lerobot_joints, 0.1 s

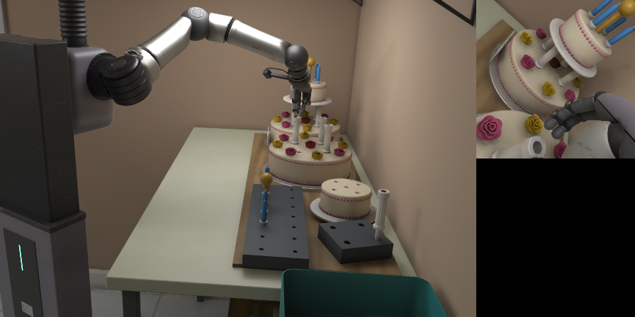R joints 120 -2 -62 82 94 -67 -90, 544 -403 198, -1 0 -100, 99 15 -1, 31, tips 12 18 104, 20 61 105, 5 61 105, -8 34 55. Torso joints 774. Base. Camera -799 -1044 547, 80 51 -32, 54 -84 3
{"j1.pos": 119.7, "j2.pos": -1.6, "j3.pos": -62.4, "j4.pos": 82.3, "j5.pos": 94.2, "j6.pos": -66.6, "j7.pos": -90.4, "grip.pos": 38, "thumb_x.pos": 12.3, "thumb_y.pos": 17.7, "thumb_z.pos": 104.4, "index_x.pos": 19.9, "index_y.pos": 60.9, "index_z.pos": 105.0, "middle_x.pos": 5.5, "middle_y.pos": 61.0, "middle_z.pos": 105.3, "ring_x.pos": -8.5, "ring_y.pos": 33.6, "ring_z.pos": 55.3, "t1.pos": 774.3, "forward.pos": 0.0, "left.pos": 0.0, "turn_left.pos": 0.0}

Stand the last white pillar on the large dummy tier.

{"j1.pos": 120.5, "j2.pos": -1.8, "j3.pos": -62.9, "j4.pos": 82.4, "j5.pos": 93.5, "j6.pos": -67.2, "j7.pos": -89.8, "grip.pos": 38, "thumb_x.pos": 12.3, "thumb_y.pos": 17.5, "thumb_z.pos": 104.4, "index_x.pos": 19.8, "index_y.pos": 60.2, "index_z.pos": 105.6, "middle_x.pos": 4.9, "middle_y.pos": 60.9, "middle_z.pos": 105.2, "ring_x.pos": -8.5, "ring_y.pos": 33.7, "ring_z.pos": 54.8, "t1.pos": 774.3, "forward.pos": 0.0, "left.pos": 0.1, "turn_left.pos": 0.0}
